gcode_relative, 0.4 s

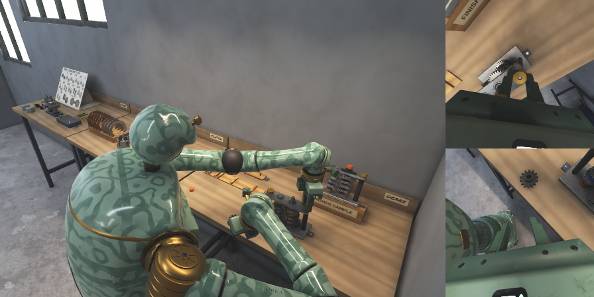R 332 2 956, 1 50 -86, 100 -1 1, 44. L 595 0 980, 0 0 -100, -35 -94 0, 27. Base. Camera 40 -594 1648, 32 81 -49, 93 -37 -2

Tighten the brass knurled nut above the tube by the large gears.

T2 G91 G1 X0.0 Y-0.6 Z-0.8 A0.0 B0.1 C-28.5 S0.3
